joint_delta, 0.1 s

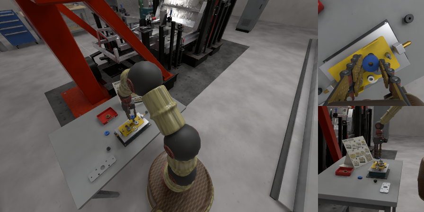R joints 4 13 33 93 0 41 22, 576 -37 150, 0 -1 -100, -44 -90 0, 37. Torso joints 257. Base. Camera 33 141 923, 47 -42 -77, -66 -75 0

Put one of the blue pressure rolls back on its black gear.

R501507505499505492495493 B500500500
